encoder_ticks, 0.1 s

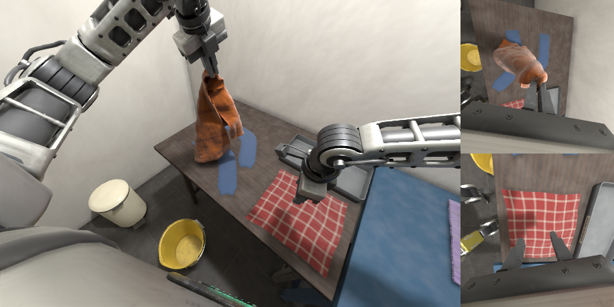R joints 103 29 -118 119 -99 66 5, 377 -95 962, 14 -1 -99, 99 -8 14, 50. L joints 85 41 -55 94 -111 102 98, 545 218 1187, 42 -4 -90, 73 -57 37, 5. Torso joints 484. Base. Head 18 48. Camera 115 25 1355, 64 21 -74, 31 -95 0
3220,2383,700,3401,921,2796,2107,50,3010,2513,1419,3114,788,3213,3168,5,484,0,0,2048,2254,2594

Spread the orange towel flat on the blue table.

3220,2383,700,3401,921,2796,2107,50,3039,2512,1435,3120,787,3220,3170,0,484,0,0,2048,2253,2594
